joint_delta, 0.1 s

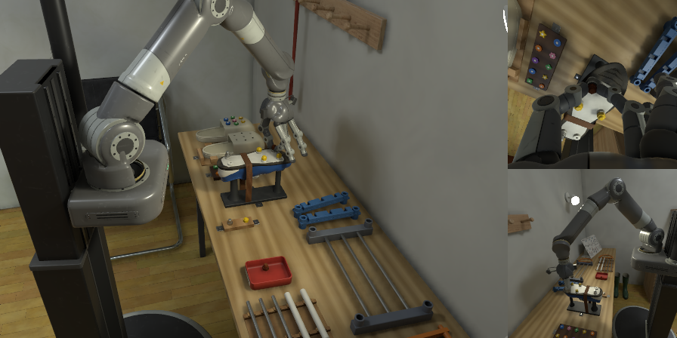R joints -37 41 7 94 -21 53 84, 498 396 192, 0 0 -100, 63 -77 0, 11, tips 0 -18 176, 30 110 168, 0 16 177, -30 110 168. Torso joints 824. Base. Camera 305 -910 937, 8 84 -54, 100 -8 2

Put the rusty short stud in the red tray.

R545503559504449500270489t500514495i500492505m500481492r500492505 B500500500
